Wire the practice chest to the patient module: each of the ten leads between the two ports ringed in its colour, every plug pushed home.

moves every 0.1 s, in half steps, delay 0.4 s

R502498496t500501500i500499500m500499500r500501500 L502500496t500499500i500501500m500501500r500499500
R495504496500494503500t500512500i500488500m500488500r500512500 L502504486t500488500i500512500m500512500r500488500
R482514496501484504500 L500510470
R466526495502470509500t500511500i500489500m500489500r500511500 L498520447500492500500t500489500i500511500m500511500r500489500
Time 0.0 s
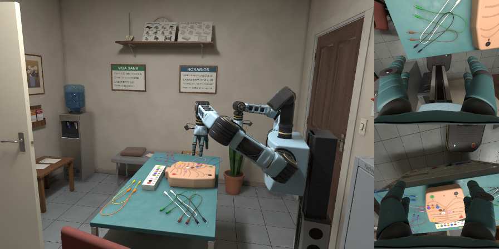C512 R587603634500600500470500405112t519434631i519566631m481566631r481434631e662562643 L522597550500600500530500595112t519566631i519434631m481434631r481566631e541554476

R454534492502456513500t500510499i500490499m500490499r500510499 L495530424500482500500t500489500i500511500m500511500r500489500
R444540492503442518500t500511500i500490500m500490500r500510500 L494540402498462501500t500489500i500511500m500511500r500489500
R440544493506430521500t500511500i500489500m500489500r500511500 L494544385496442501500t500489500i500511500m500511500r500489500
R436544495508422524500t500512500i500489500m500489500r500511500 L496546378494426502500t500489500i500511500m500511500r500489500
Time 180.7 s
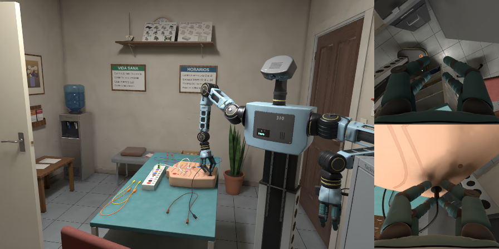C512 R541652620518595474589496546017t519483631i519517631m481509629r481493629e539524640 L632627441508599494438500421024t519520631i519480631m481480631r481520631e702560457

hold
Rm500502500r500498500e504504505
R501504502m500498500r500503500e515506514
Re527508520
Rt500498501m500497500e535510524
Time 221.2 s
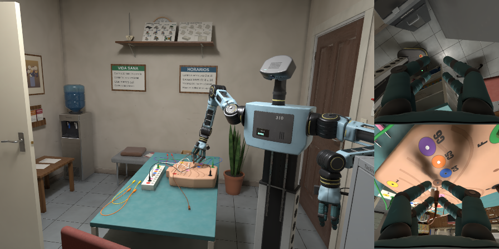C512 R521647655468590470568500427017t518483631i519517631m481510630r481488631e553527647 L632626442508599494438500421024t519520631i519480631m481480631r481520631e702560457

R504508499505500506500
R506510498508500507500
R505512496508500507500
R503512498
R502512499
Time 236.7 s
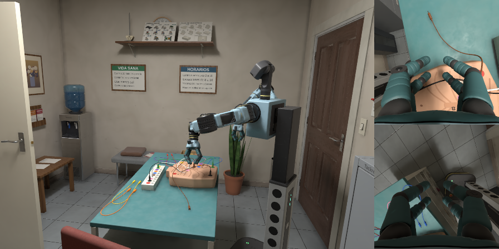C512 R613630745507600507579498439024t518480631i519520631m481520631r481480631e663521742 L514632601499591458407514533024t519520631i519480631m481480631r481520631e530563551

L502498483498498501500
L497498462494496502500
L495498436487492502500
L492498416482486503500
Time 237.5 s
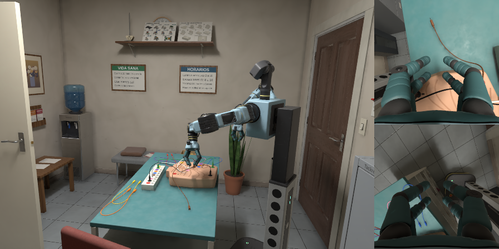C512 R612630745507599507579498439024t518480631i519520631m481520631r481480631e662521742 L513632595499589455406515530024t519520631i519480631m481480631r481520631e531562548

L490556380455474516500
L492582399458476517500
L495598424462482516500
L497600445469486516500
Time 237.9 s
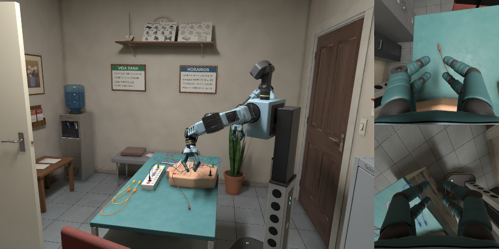C512 R612630745507599507579498439024t518480631i519520631m481520631r481480631e662521742 L511633571503578438402513512024t519520631i519480631m481480631r481520631e537559542

L501590462477490512500
L502576473484494509500
L504558482
L504542489
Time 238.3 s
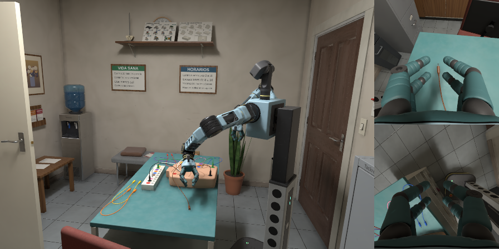C512 R612630745507599507579498439024t518480631i519520631m481520631r481480631e662521742 L509647554507560421400505496024t519520631i519480631m481480631r481520631e535564544

L504524495
Le494502509
L502502499
hold
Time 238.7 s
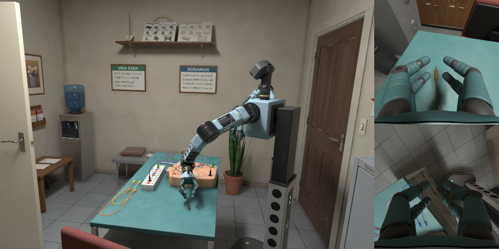C512 R612630745507599507579498439024t518480631i519520631m481520631r481480631e662521742 L509660549508553415400500491024t519520631i519480631m481480631r481520631e532573551

hold
L503514498493500500500
L504530495487500500500
L505540494484502499500
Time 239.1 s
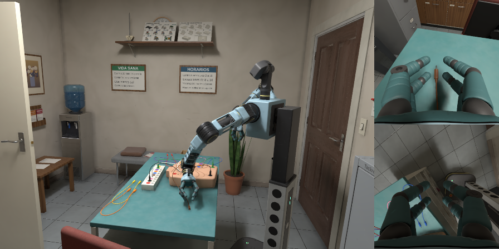C512 R612630745507599507579498439024t518480631i519520631m481520631r481480631e662521742 L510662548507553416400500492024t519520631i519480631m481480631r481520631e531574553

L504540495484502499500
L504534495487502500500
L502524496
L503514498496502501500
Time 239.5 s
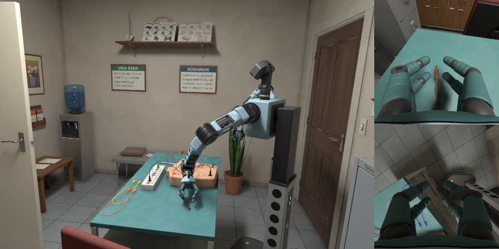C512 R612630745507599507579498439024t518480631i519520631m481520631r481480631e662521742 L510665548507549413400500492024t519520631i519480631m481480631r481520631e531577555

hold
hold
hold
Lm500499500
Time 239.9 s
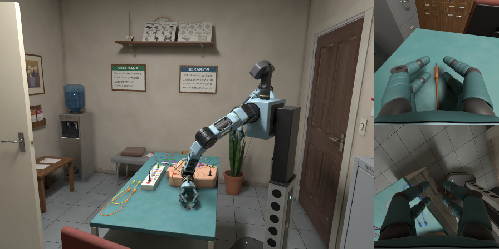C512 R612630745507599507579498439024t518480631i519520631m481520631r481480631e662521742 L510671547507543410400500492024t519520631i519480631m481480631r481520631e531583562

Lt500495500i500505500m500505500r500494500
L500500500
L500498500t500495500
Lt500495500i500505500m500506500r500494500
Lt500495500i500505500m500506500r500494500
Lt500495500i500505500m500506500r500494500
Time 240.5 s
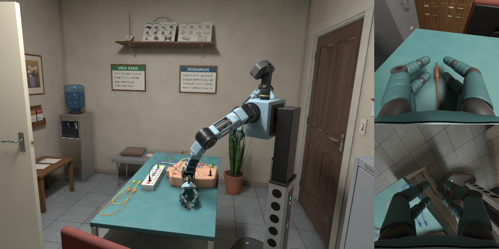C512 R612630745507599507579498439024t518480631i519520631m481520631r481480631e662521742 L510671547506542409400500493022t519519631i519481631m481481631r481520631e531584563

Lt500495500i500505500m500504500r500499500
Lt500495500i500505500m500501499
Lt500495500i500505500
Lt500496500i500505500r500499499
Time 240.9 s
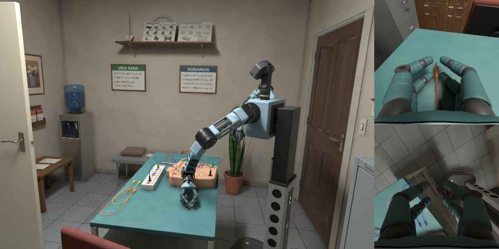C512 R612630745507599507579498439024t518480631i519520631m481520631r481480631e662521742 L510671547506542409400500493010t519513631i519487631m481486632r481513631e531584562

Lt500508500i500493500m500507498r500493498
Lt500511500i500491500m500516493r500485493
hold
hold
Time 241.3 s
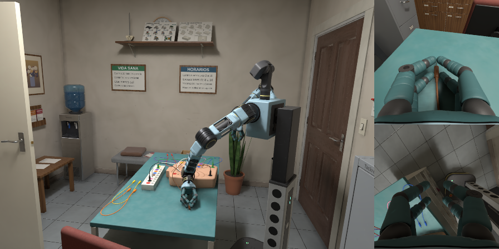C512 R612630745507599507579498439024t518480631i519520631m481520631r481480631e662521742 L510671547506542409400500493000t519507631i519492631m481487632r481513632e531584562

hold
hold
hold
hold
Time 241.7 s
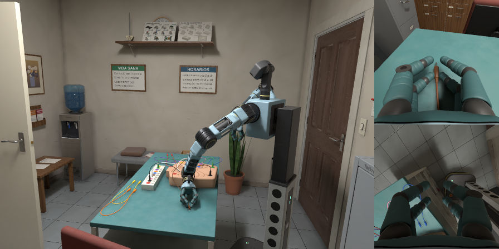C512 R612630745507599507579498439024t518480631i519520631m481520631r481480631e662521742 L510671547506542409400500493014t519515632i519486631m481489631r481511631e531584562

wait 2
L502480499
L501458502502498503500
L496430508507498512500
L492408516511496522500
L484384529517494532500
L479368538521490542500
